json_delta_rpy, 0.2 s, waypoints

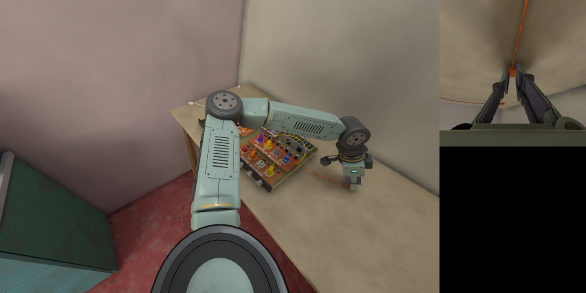R 519 -481 30, -19 -48 -86, 93 -37 0, 12. Base. Camera 235 0 548, 67 0 -75, 0 -100 0

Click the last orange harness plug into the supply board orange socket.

{"arm": {"position": {"x": 10.0, "y": 10.0, "z": 80.0}, "rotation": {"roll": 5.4, "pitch": -2.0, "yaw": -7.7}, "grip": 0.00}, "base": {"forward": -0.1, "left": 0.3, "turn_left": 0.0}}
